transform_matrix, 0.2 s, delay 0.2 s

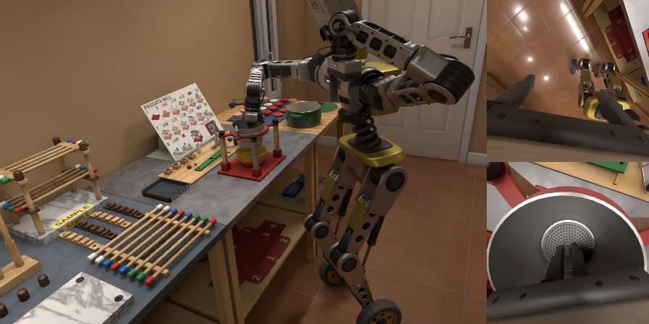R 380 -215 133, 16 -5 -99, -30 -95 0, 13. L 240 300 391, 0 0 -100, -8 -100 0, 110. Base. Camera 762 1197 709, -21 -88 -43, -95 28 -10
right matrix: 0.940 -0.298 0.163 0.380 -0.295 -0.954 -0.046 -0.215 0.169 -0.005 -0.986 0.133; gripper: 0.013
left matrix: 0.997 -0.076 -0.002 0.240 -0.076 -0.997 -0.001 0.300 -0.002 0.001 -1.000 0.391; gripper: 0.110
base: 0.000 0.000 0.000

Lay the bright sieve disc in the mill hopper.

right matrix: 0.941 -0.298 0.162 0.380 -0.293 -0.955 -0.054 -0.215 0.171 0.004 -0.985 0.132; gripper: 0.028
